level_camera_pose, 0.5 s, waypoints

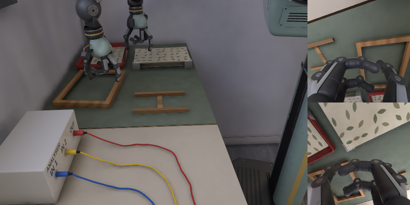R -83 375 1107, 1 100 -6, 94 -3 -35, 90, tips 0 -55 145, 23 -22 97, 0 53 146, -23 -22 97. L -193 376 805, 5 100 4, -95 3 32, 90, tips 0 54 145, 23 22 98, 0 -53 147, -23 22 98. Base. Camera 497, -2 52 85, 100 4 0
R479594527501600494594497465090t500500500i500500500m500500500r500500500 L452594451505600504405503532090t500500500i500500500m500500500r500500500 B500500500

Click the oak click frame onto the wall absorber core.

R479593525501600494594497465090t500501500m500501500 L450594450504600504406503533090
